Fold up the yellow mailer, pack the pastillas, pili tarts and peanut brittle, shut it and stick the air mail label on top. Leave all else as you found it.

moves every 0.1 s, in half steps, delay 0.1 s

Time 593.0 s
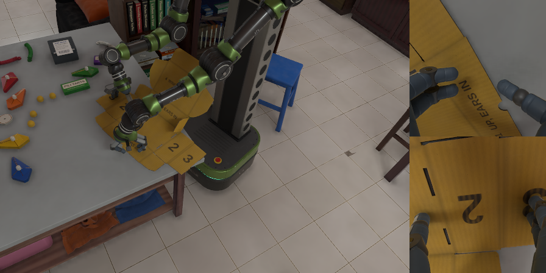C550 R431781524499600500428500569126t500424646i512575646m488575646e483722593 L449779454514599503403514479046t500533630i512469631m488469631e528697500

Ri500498501
Rt500504501
Rm500496502
L500500500
Ri500497502
Rt500504502i500496502m500495502
L500512502
L503532505
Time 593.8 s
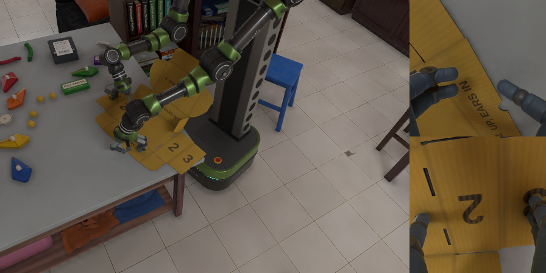C550 R431781524499600500428499569126t500424645i512575646m488575646e483722593 L449780454514599503403514479046t500533630i512469631m488469631e528698500

Rm500495503 L508538511500502500500
Rt500505503m500494503 L513530516
Ri500496502 L516516519
Rm500494502 L521510522
Ri500496501 L521510520
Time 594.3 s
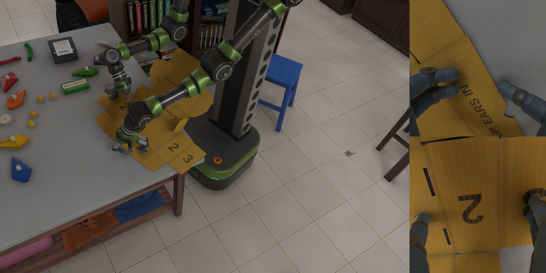C550 R431781524499600500428499569126t500424645i512575647m488575647e483722593 L450783456513599503403513479046t500532629i512469631m488469631e529699501

Rt500506502
Ri500496501m500494502 L510506510
L508502511t500497500
Ri500495502 L506496509
L506490509t500495500
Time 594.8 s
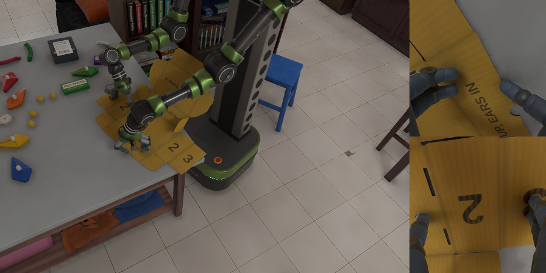C550 R431781524499600500428499569126t500424645i512575646m488575646e483722593 L452783457513599502403513478050t500536630i512469631m488469631e533703504

Rm500493502 L504484509t500494499
L504478511t500493499
Rt500507503m500492503 L507472513t500492498
Ri500494502 L509470514t500492498
L514466518502506500500t500491498
